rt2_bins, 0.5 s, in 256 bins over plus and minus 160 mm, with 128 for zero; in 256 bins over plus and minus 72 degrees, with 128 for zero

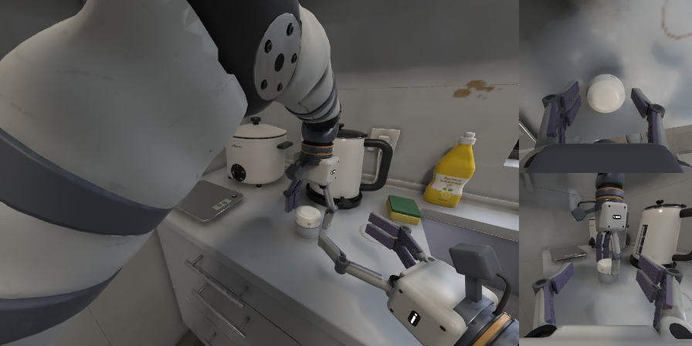R 449 54 98, 57 82 0, 82 -57 0, 101. L 524 149 55, 0 0 -100, -24 -97 0, 84. Camera 166 52 307, 77 51 -39, 56 -83 0

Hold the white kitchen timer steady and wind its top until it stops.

0 128 128 128 128 128 128 41 129 131 136 128 128 128 137
